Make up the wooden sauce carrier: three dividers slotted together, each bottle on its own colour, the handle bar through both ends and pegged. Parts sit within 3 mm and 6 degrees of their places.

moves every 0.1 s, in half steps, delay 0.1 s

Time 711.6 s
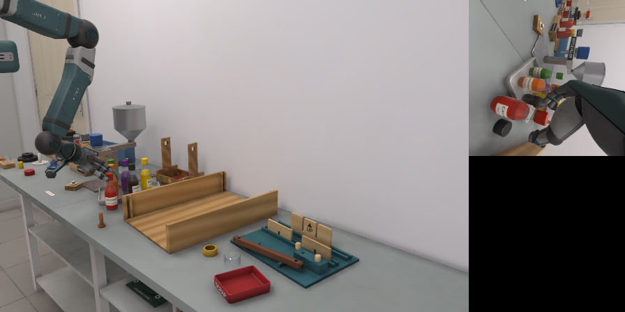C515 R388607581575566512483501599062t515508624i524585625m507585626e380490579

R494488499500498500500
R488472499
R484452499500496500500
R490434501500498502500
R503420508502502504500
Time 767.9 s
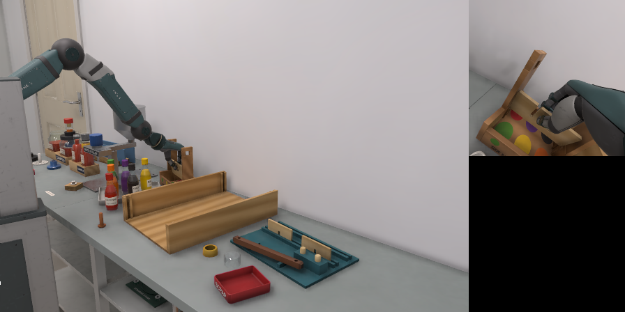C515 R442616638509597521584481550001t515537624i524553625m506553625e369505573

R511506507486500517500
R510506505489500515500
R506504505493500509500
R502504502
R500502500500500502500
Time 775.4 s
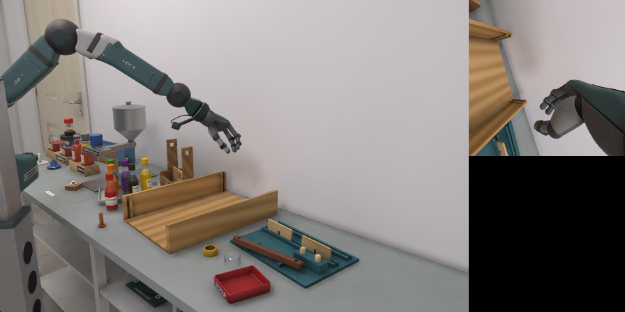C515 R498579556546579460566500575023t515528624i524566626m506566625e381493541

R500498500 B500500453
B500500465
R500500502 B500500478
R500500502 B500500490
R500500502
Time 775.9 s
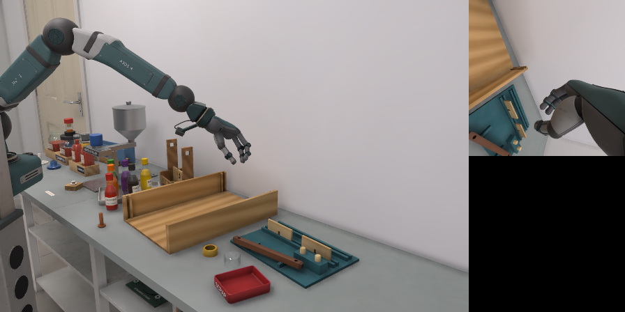C515 R502578528539579453577500564023t515528624i524566626m506566625e384493531

hold
hold
hold
R506506501t500503500i500498500
R514516499t500508498i500496499m500497499
R530532499t500503500i500498500m500499500
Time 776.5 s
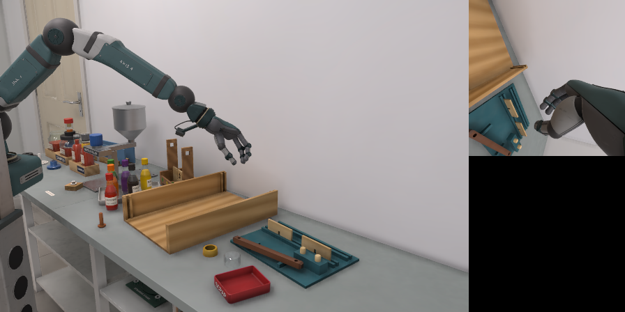C515 R503579528539579453577500564023t515528624i524566626m506566625e384493531

R542546498t500508498i499496499m500496499
R556562499t500499500i500499500m500500501
R564572498t500506498i500496499m500497499
R568576498t500498500i501500500m500501500
R568576498t500504499i500498499m500497499
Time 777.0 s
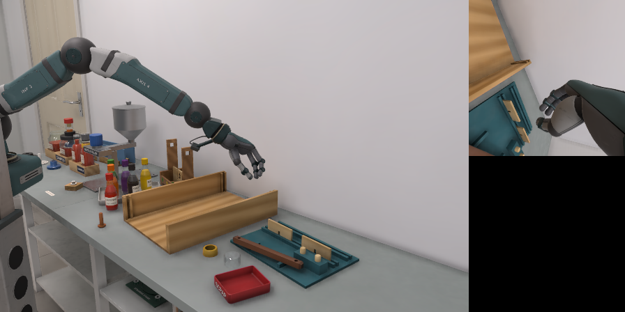C515 R515592527538579453577501563013t515535623i524562625m507563625e396508531

R556574499t501507498i499496499m500496499
R542570498i499496499
R522562498
R508550501t499490503i501505502m500503502
R502534502m500504502
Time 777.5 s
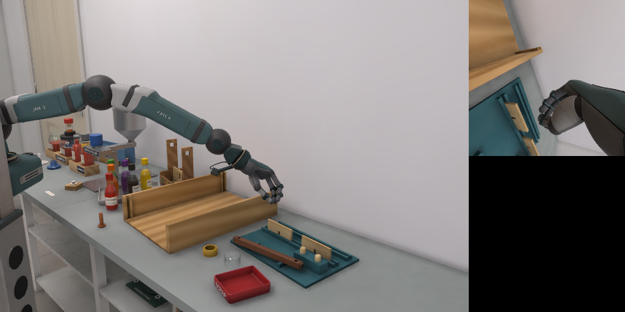C515 R528611527538579452577501563001t517542621i523557624m506559623e407531531

R500522502
R500510502
hold
hold
hold
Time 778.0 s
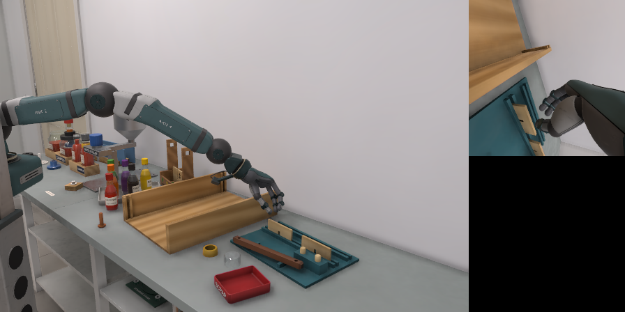C515 R528616527539579453577500563016t515531624i524563626m506563625e408535531

hold
hold
hold
R500498498
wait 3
R502506498
R503516494
R505530492500500500500
R507538493
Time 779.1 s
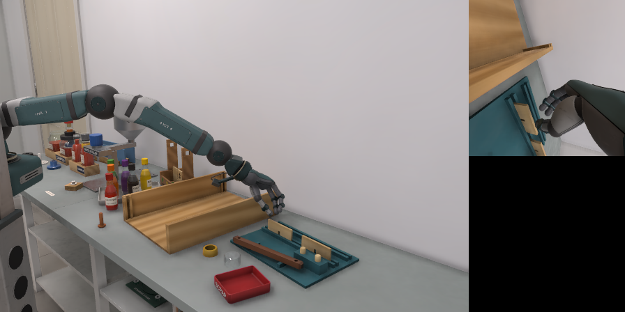C515 R529618526539579452578500563016t515531624i524563626m506563625e408537531

R505540494500500498500
R502536496
R500526498
R500516498500500500500
hold
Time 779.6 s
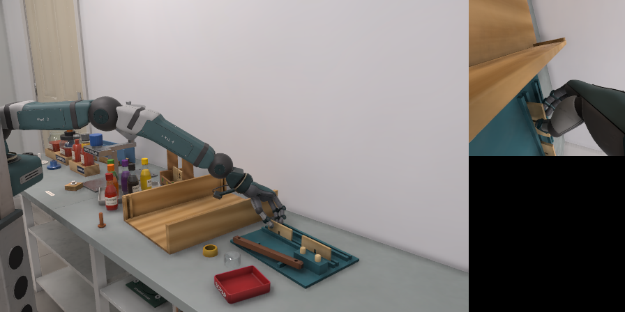C515 R530627525539579452578500563016t515531624i524563626m506563625e409545530

R500502500
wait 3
Rt500505500i500494500m500495500
hold
Ri500493499m500495500
Rt500504500i500493499m500495500
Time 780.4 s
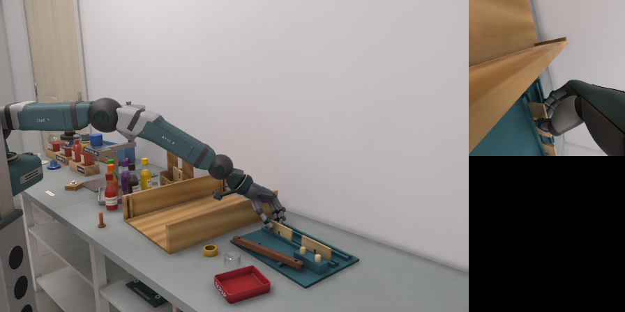C515 R530628525539579452578500563010t515534624i524559626m507560625e409546530

Rt500504500i500494500m500495500
Rt500502500i499500500m500495500
Rt500501500i499498500m500499500
Rt500507498i498496498m500498498
R500502498t501514495i498492497m499495497
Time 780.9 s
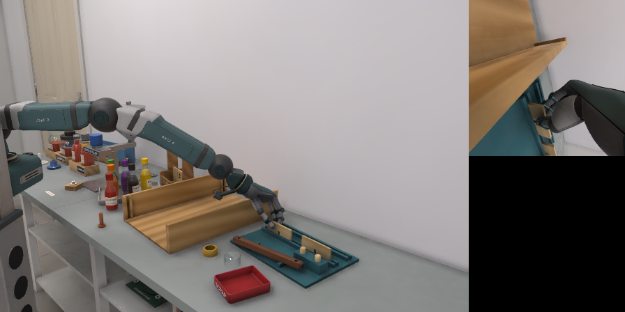C515 R530628525539579452578500563003t515536625i524555626m507554626e409546530

Rt502518493i498491496m499493496
Rt502516494
Rt502516494i498490496m499492496
hold
hold
R500490500
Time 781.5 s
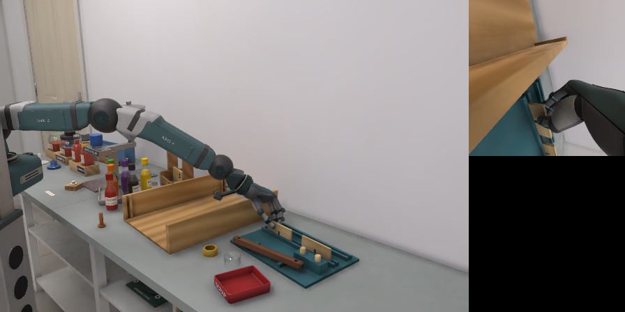C515 R530628525539579452578500563001t515538624i524554625m506554625e409546530

R498478500
R498458500
R496440502
R484424501
R466414501
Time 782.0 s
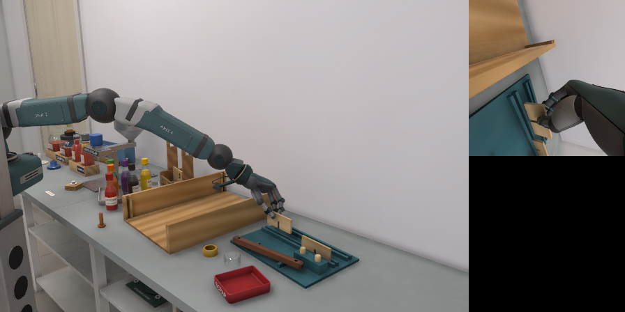C515 R529618525539579452578500563001t515538624i524554625m505554625e408539530

R448414501
R438420502
R434424502
R434422502
R432422500
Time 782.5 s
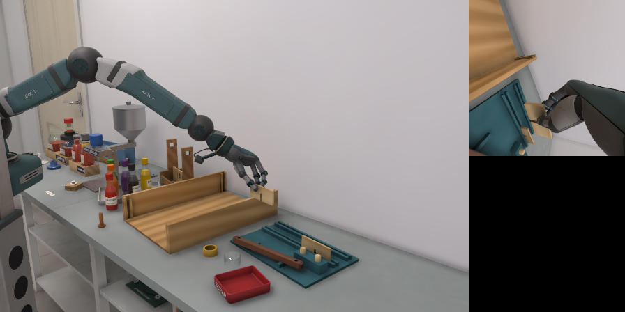C515 R515596526540578452578499563001t515538624i524554625m505554625e398511531

R432422500
R434424500
R436426502
R440432500t501516494m500493497
R448438501
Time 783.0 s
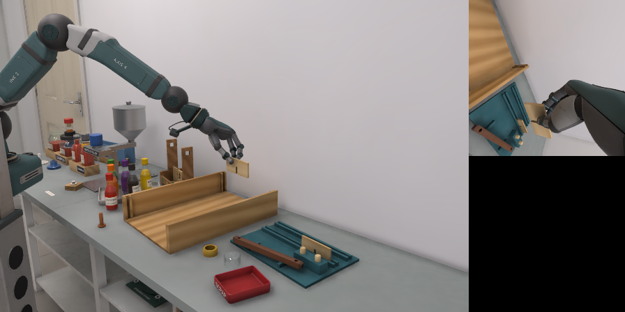C515 R497576526540578452577499563001t515538624i524554625m505554625e381490531

R458450500500500502500
R468462499
R478474498
R488484499
R494492499
